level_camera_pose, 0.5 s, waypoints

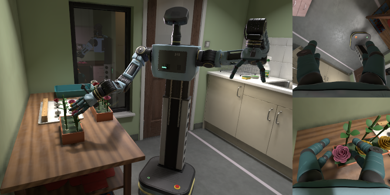R -374 390 1019, -82 56 -15, -18 0 98, 53, tips 19 -35 131, 19 34 131, -19 34 131, -19 -34 131. L 473 161 911, 0 100 0, -91 0 40, 112, tips 19 66 131, 19 -66 131, -19 -66 131, -19 66 131. Base. Camera 578, 1 29 96, 100 -3 0
R406597505418556485482500598053t500500500i500500500m500500500r500500500 L618540478500600500409500540112t500500500i500500500m500500500r500500500 B500500500

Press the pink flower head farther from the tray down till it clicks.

R406592505418556485482499598053r500499500
